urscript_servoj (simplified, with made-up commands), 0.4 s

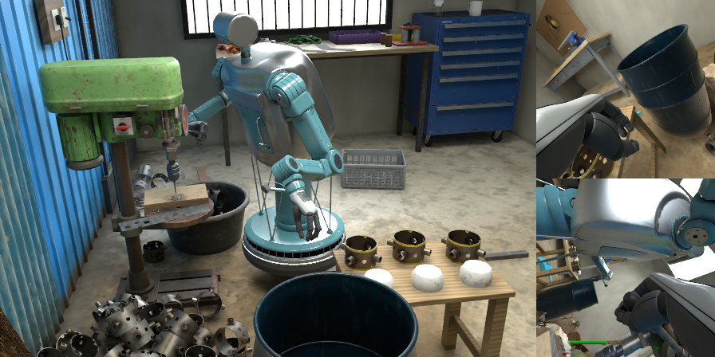R joints -32 44 24 117 -36 77 37, 310 -253 209, 47 72 -51, -29 67 68, 0, tips 15 44 122, 21 49 125, 4 45 123. L joints -1 12 36 128 -16 -92 72, 333 559 125, 10 15 -98, 15 -98 -14, 16, tips 15 -31 125, 22 -62 126, 4 -63 125. Torso joints 46. Base. Camera 1139 1700 897, -47 -79 -38, -85 52 -4
right: servoj([-0.5581, 0.7647, 0.4265, 2.0379, -0.6357, 1.3411, 0.6373])
right: rq_move(255)
right: set_thumb([0.015, 0.044, 0.122])
right: set_index([0.021, 0.049, 0.125])
right: set_middle([0.004, 0.045, 0.123])
left: servoj([-0.0148, 0.2167, 0.6224, 2.2327, -0.2852, -1.6024, 1.2602])
left: rq_move(211)
left: set_thumb([0.015, -0.031, 0.125])
left: set_index([0.022, -0.062, 0.126])
left: set_middle([0.004, -0.063, 0.125])
set_torso([0.046])
set_base([0.000, 0.000, 0.0000])

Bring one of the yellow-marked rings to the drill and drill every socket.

right: servoj([-0.5598, 0.7676, 0.4353, 2.0307, -0.6292, 1.3543, 0.6349])
right: set_thumb([0.026, 0.077, 0.103])
right: set_index([0.017, 0.017, 0.105])
right: set_middle([0.005, 0.036, 0.117])
left: servoj([-0.0737, 0.1803, 0.6292, 2.1617, -0.5701, -1.8211, 1.4770])
left: set_middle([0.004, -0.062, 0.125])
set_torso([0.045])
set_base([0.000, 0.000, -0.0001])
